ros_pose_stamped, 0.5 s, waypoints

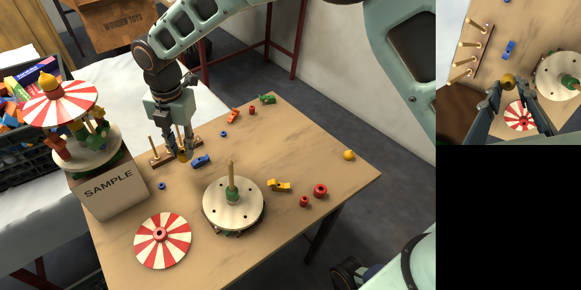R 558 202 135, 1 1 -100, -76 -65 -1, 31. Base. Camera 105 330 656, 59 -31 -75, -53 -85 -7
pose: {position: {x: 0.5580, y: 0.2020, z: 0.1350}, orientation: {x: -0.908, y: 0.419, z: -0.005, w: 0.005}}
gripper: {position: 0.0307}
base: {forward: 0.0000, left: 0.0000, turn_left: 0.000}

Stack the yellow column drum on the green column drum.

pose: {position: {x: 0.4076, y: 0.1483, z: 0.2588}, orientation: {x: -0.908, y: 0.420, z: -0.001, w: 0.002}}
gripper: {position: 0.0222}
